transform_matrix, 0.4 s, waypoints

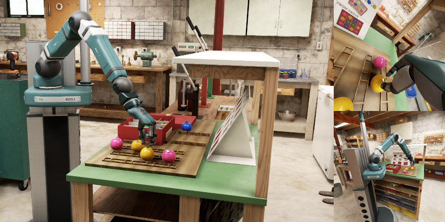R 569 410 928, 2 2 -100, 80 60 3, 11, tips 15 28 125, 16 65 125, 6 43 74. Base. Camera 1797 217 1308, -96 21 -20, 21 98 3
matrix: -0.605 0.796 0.025 0.569 0.796 0.604 0.024 0.410 0.004 0.034 -0.999 0.928; gripper: 0.011; thumb: 0.015 0.028 0.125; index: 0.016 0.065 0.125; middle: 0.006 0.043 0.074
base: 0.000 0.000 0.000

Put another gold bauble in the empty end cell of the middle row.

matrix: -0.607 0.795 0.026 0.569 0.795 0.606 0.021 0.411 0.001 0.033 -0.999 0.924; gripper: 0.010; thumb: 0.015 0.031 0.125; index: 0.015 0.063 0.126
